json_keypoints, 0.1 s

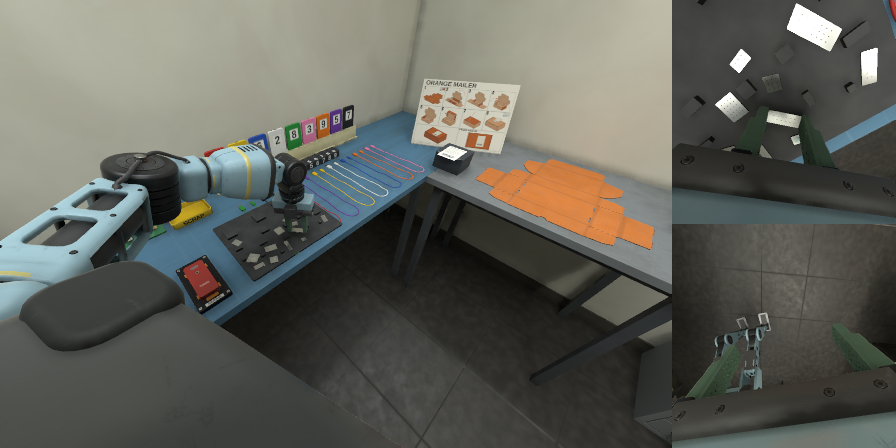R 335 -384 1141, 0 0 -100, 0 -100 0, 110. L 584 411 845, 0 0 -100, 36 -93 0, 38. Base. Head 29 43. Camera 155 40 1379, 64 35 -68, 48 -88 0
{"right": {"points": [334.8, -383.6, 1261.4, 334.9, -319.0, 1141.1, 335.0, -449.0, 1141.6]}, "left": {"points": [583.5, 410.8, 965.1, 594.0, 384.0, 845.1, 573.4, 437.8, 845.1]}, "base": [0.0, 0.0, 0.000], "head": [0.499, 0.751]}

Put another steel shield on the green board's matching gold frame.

{"right": {"points": [334.6, -383.6, 1261.4, 334.8, -319.0, 1141.2, 334.9, -449.0, 1141.7]}, "left": {"points": [563.7, 414.4, 984.4, 573.1, 389.0, 864.4, 554.5, 440.0, 864.4]}, "base": [0.0, 0.1, 0.000]}
